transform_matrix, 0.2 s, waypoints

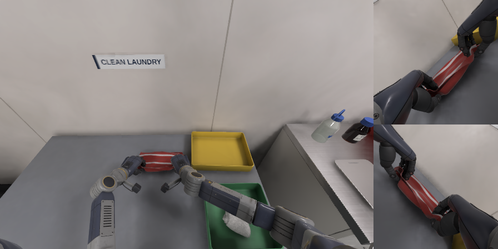R 512 55 22, 31 13 -94, 87 37 34, 1, tips 17 43 122, 21 59 125, 4 59 125, -13 56 122, -28 57 109. L 506 225 22, 32 -10 -94, -90 28 -33, 1, tips 17 -42 122, 21 -58 124, 4 -59 124, -13 -56 122, -28 -58 109. Base. Head 0 44. Camera 115 0 706, 72 0 -69, 0 -100 0
right matrix: -0.393 0.866 0.310 0.512 0.920 0.370 0.130 0.055 -0.003 0.336 -0.942 0.022; gripper: 0.001; thumb: 0.017 0.043 0.122; index: 0.021 0.059 0.125; middle: 0.004 0.059 0.125; ring: -0.013 0.056 0.122; little: -0.028 0.057 0.109
left matrix: -0.295 -0.901 0.317 0.506 -0.956 0.277 -0.102 0.225 0.004 -0.333 -0.943 0.022; gripper: 0.001; thumb: 0.017 -0.042 0.122; index: 0.021 -0.058 0.124; middle: 0.004 -0.059 0.124; ring: -0.013 -0.056 0.122; little: -0.028 -0.058 0.109
base: 0.000 0.000 0.000
head: -0.001 0.766

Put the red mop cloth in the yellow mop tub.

right matrix: -0.393 0.872 0.293 0.515 0.920 0.373 0.121 0.056 -0.003 0.317 -0.948 0.034; gripper: 0.000; thumb: 0.017 0.050 0.119; index: 0.021 0.051 0.123; middle: 0.005 0.057 0.124; ring: -0.013 0.054 0.122
left matrix: -0.295 -0.907 0.300 0.509 -0.956 0.279 -0.094 0.225 0.001 -0.314 -0.949 0.034; gripper: 0.000; thumb: 0.016 -0.048 0.120; index: 0.021 -0.052 0.122; middle: 0.004 -0.057 0.124; little: -0.028 -0.057 0.109
